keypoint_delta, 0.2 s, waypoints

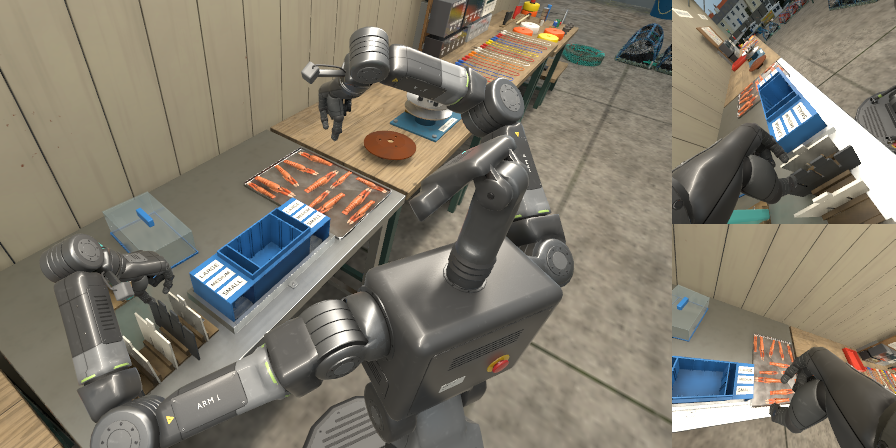R 20 445 784, 1 100 0, -41 0 91, 19, tips 15 23 124, 15 71 125, 7 44 75, -10 40 66, -21 39 59. L -333 728 528, 0 100 0, -58 0 -81, 10, tips 15 -29 125, 15 -64 125, 6 -44 74, -10 -40 66, -21 -39 60. Base. Camera 1753, 5 68 73, 100 -7 0

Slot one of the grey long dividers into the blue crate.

R501500500502500496498500504t500500500i500500500m500500500r500500500l500500500 L499503499500501500500501500t500500500i500499500m500500499r500500500l501501500 B500500500
